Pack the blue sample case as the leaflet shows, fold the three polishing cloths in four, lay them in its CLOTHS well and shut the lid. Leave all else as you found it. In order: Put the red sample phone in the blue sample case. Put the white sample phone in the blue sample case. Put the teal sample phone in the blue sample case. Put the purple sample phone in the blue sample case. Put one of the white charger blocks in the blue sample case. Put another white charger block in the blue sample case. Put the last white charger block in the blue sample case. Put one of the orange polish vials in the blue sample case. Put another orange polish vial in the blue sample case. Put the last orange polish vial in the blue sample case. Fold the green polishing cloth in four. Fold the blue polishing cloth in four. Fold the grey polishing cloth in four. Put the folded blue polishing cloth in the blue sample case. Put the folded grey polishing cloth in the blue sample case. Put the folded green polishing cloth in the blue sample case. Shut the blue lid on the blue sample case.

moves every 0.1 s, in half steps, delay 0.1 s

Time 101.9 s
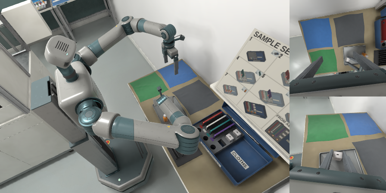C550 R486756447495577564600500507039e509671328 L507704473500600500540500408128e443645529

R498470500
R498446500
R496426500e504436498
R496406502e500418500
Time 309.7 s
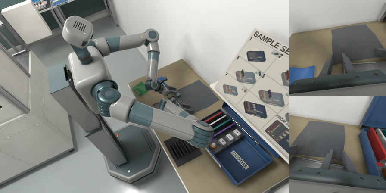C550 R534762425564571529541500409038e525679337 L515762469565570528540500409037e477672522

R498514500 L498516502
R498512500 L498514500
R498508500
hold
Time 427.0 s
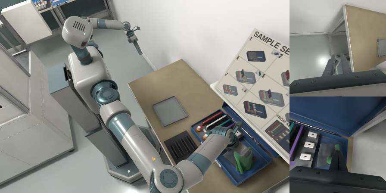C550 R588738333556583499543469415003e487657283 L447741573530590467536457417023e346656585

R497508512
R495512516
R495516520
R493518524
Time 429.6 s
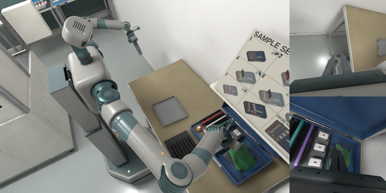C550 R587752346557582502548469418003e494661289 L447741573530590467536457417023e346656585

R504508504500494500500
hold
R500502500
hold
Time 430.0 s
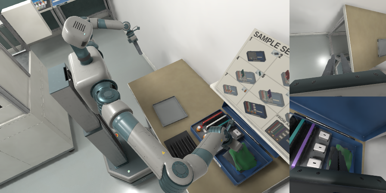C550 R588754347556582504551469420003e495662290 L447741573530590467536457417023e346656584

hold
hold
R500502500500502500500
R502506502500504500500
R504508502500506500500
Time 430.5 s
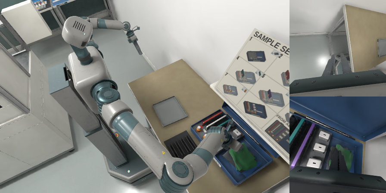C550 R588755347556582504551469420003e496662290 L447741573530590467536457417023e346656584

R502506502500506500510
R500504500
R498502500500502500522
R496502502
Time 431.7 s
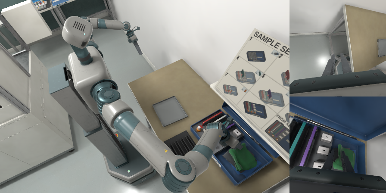C550 R587755351556583500546469416029e498663292 L447741573530590467536457417023e346656584

R492476510500506500500
R494480506
hold
hold
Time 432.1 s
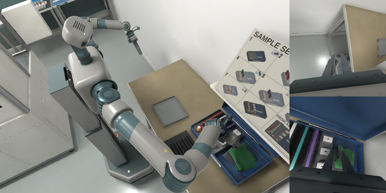C550 R586752352557582498543469415029e498663293 L447741573530589467536457417023e346656584

hold
R496490498502500500500
R494482496504500500500
R490468494508500502500
R484456491510500505500
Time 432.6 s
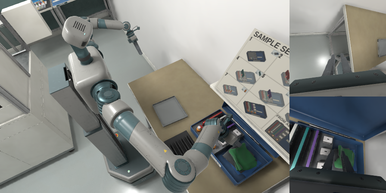C550 R585750352556583499543470415029e497662292 L447741573530590467536457417023e346656584

R479446485512500507500
R473440479514500509500
R467438472515500511500
R466440468515500513500
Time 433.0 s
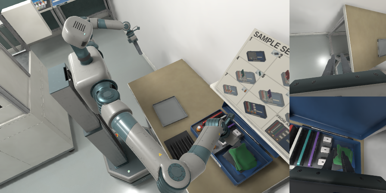C550 R582741350553585505544478413029e490658285 L447741573530589467536457417023e346656584

R467446470515500511500
R471452475513500511500
R477462481510500508500
R483472485508500506500
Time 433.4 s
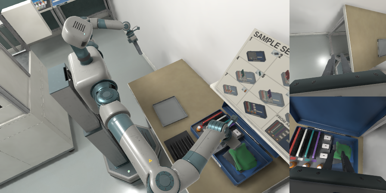C550 R577733345548587512545487412029e483655281 L447741573530589467536457417023e346656585

R488484491
hold
hold
hold
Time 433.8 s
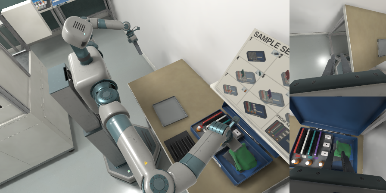C550 R575729343545588515545492411029e480654279 L447741573530590467536457417023e346656585

R502502498498500500500
R508508496498500498500
R516514493496500496500
R525520489494500496500
R533526488492500494500
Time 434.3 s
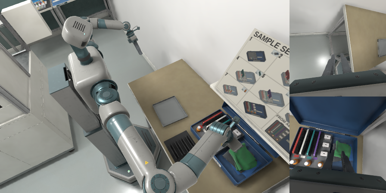C550 R576731343546588514545490411029e481655280 L447741573530590467536457417023e346656585

R537530486490500494500
R539532484490500492500
R539534484490500492500
R539534484490500492500
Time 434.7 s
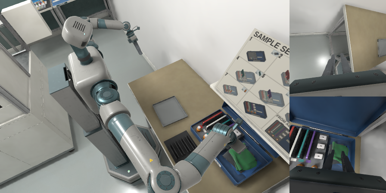C550 R583736341549587509545484412029e485656282 L447741573530590467536457417023e346656584

R539534486490500492500
R537536490490500492500e531508522
R534538496490500494500
R532540502492500494500
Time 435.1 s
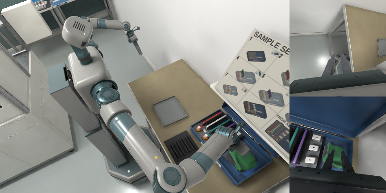C550 R590742338553585505544477413029e490658286 L447741573530590467536457417023e346656585

R528544505492500496500
R526546507492500496500
R521546511492500496500
R515540517
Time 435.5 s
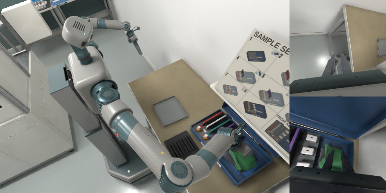C550 R595750339555583501544472414029e496661290 L447741573530590467536457417023e346656585

R503532528
R490520538
R480510543
R478504543
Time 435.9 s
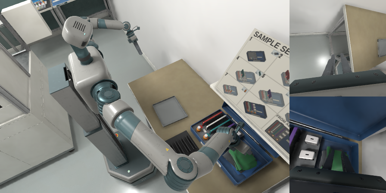C550 R597756343556583499543470415029e500664294 L447741573530590467536457417023e346656584

R478502541
R484502531
R487502521
R491500512
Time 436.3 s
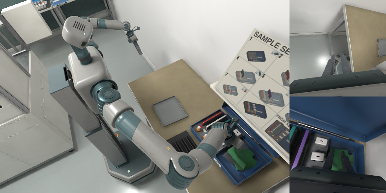C550 R593757350556583499543470415029e501665296 L447741573530590467536457417023e346656584

hold
hold
hold
R498490500
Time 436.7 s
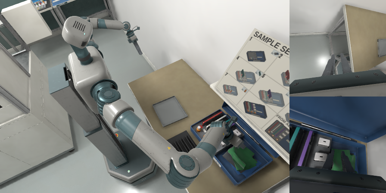C550 R592757352556583499543470415029e501665296 L447741573530589467536457417023e346656584

R496480500
R490466497504500500500
R484454495506500502500
R477444489508500504500
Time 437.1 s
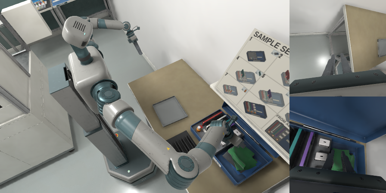C550 R591754352556583500543471415029e501664295 L447741573530589467536457417023e346656584

R471438486510500505500
R465436480512500507500
R463434478514500507500
R459438472514500507500
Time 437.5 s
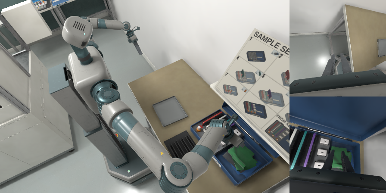C550 R587744349554584505544477413029e495660290 L447741573530589467536457417023e346656584

R458442468514500507500
R458444466514500507500
R458446466514500507500
R460450468512498507500
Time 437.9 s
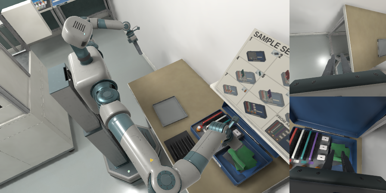C550 R580734344550586511544486412029e485656282 L447741573530589467536457417023e346656584

R465454472510498505500
R471466479508500504500
R479474485506500502500
R488486491504500502500
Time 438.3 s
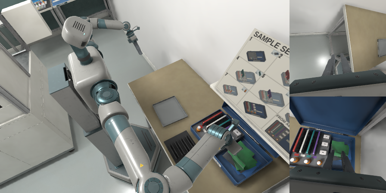C550 R574727339548586516545492411029e476653277 L447741573530589467536457417023e346656585

R494492494
hold
hold
hold
R502504502
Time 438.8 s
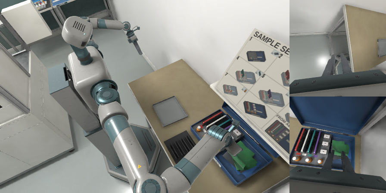C550 R573726339547586517545493411029e474653276 L447741573530590467536457417023e346656585

R508510506498500498500
R515520511494500498500
R521528515492500498500
R527538519490500495500
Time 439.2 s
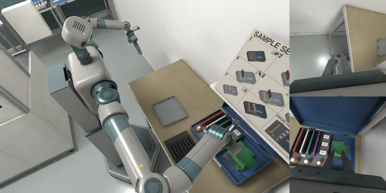C550 R575728340548586516545491411029e476653277 L447741573530590467536457417023e346656585

R533544524490500494500
R535546524490500494500
R537546524490500494500e554512533
R537548524488500493500
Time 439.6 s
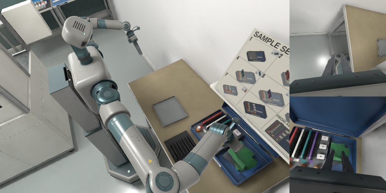C550 R582737344551586510545484412029e486656283 L447741573530590467536457417023e346656585

R539546522488500493500
R537550522488500493500
R537550520488500493500
R537550520488500493500
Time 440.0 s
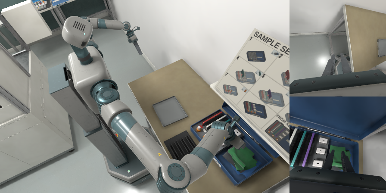C550 R588744348553584505544477413029e493658288 L447741573530590467536457417023e346656584

R535548518488500493500
R529548516490500495500
R523542511492500496500
R516534505
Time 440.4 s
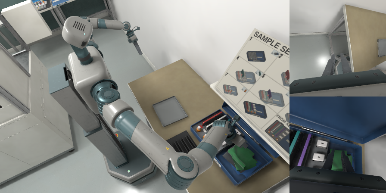C550 R594753351556583500543471415029e500663295 L447741573530590467536457417023e346656585

R510524503
R504514498
R500506496
R500502492
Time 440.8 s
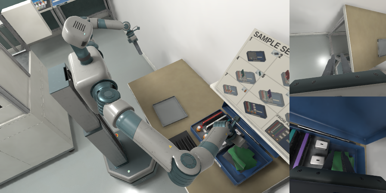C550 R596757351557582499543469415029e503665298 L447741573530590467536457417023e346656584

R499500490
R499500488
R499500486
R499500486
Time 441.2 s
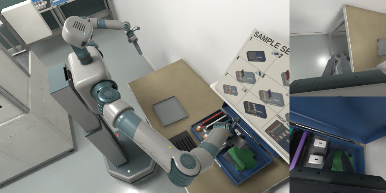C550 R596758350557582499543469415029e502665297 L447741573530589467536457417023e346656584

R499498486
R499498486
R499498488
R499500490
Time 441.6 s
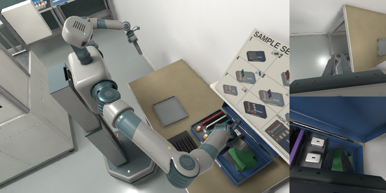C550 R596758348557582499543469415029e502665296 L447741573530589467536457417023e346656584

hold
R498498496
hold
hold
R500498498
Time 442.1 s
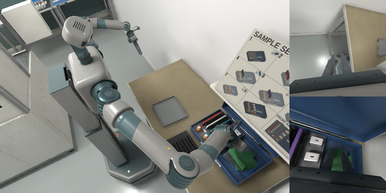C550 R596758347557582499543469415029e501665296 L447741573530589467536457417023e346656584

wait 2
R498498498502500500500
hold
R498500496506500502500
R498500496508500504500
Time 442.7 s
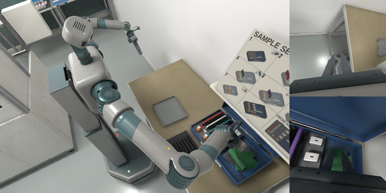C550 R596758346557582499543470415029e501665296 L447741573530589467536457417023e346656584

R498502496510500505500
R500502496510500505500
R498502496510500505500
R498502496512500507500
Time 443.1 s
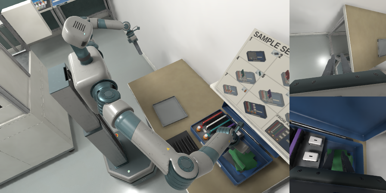C550 R596759346554584503544475414029e500665295 L447741573530589467536457417023e346656584

R498502496512500507500
R498500496512500507500
R498500496512500505500
R500500494512500505500
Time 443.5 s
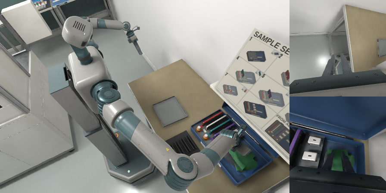C550 R596759345551586509545483412029e500664294 L447741573530589467536457417023e346656584

R498502494512500505500
R498502494512500507500
R498502494512500507500
R498502496512500507500
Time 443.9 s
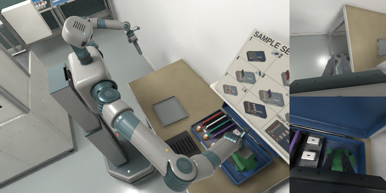C550 R596760344548586515545490411029e499664294 L447741573530589467536457417023e346656584

R498502494512500505500
R498500492512500505500
R499500490512500505500
R499498490512500505500e504496502
